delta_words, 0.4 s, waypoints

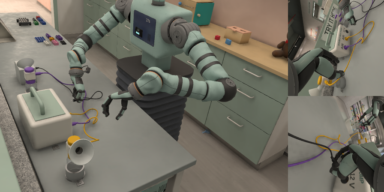R -243 660 1020, -26 95 -16, 53 0 -85, 1, tips 14 29 90, 17 48 92, 6 38 52. L -54 557 790, -22 94 -25, 96 17 -21, 26, tips 12 -20 105, 18 -59 105, 4 -59 105. Base. Camera 708, 6 51 86, 99 -11 0

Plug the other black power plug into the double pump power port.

R left 9 down 9 near 20 ccw 1 close 1t501507497i500492496m500500501 L right 0 open 1t500500500i500500500m500500500 B500500500
